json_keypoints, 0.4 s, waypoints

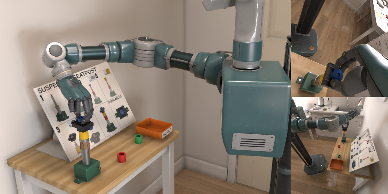R 554 -67 980, 1 0 -100, -84 54 -1, 20, tips 16 28 124, 24 63 125, 6 64 125, -10 42 56, -22 41 51. Base. Camera 136 979 1469, 18 -92 -36, -98 -18 -3
{"arm": {"points": [552.1, -67.1, 1100.2, 570.6, -78.0, 980.5, 537.2, -56.2, 980.0], "thumb": [15.6, 28.3, 124.2], "index": [24.0, 62.7, 125.4], "middle": [5.8, 63.6, 125.3], "ring": [-10.4, 42.4, 56.1], "little": [-21.9, 41.5, 51.2]}, "base": [0.0, 0.0, 0.000]}

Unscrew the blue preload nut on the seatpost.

{"arm": {"points": [553.5, -66.7, 1099.3, 567.6, -68.7, 979.4, 541.3, -66.0, 979.2], "thumb": [16.2, 28.0, 124.0], "index": [24.0, 63.3, 125.3], "middle": [5.9, 63.5, 125.9], "ring": [-10.3, 41.9, 55.7], "little": [-21.5, 41.5, 51.1]}, "base": [0.0, 0.2, 0.001]}
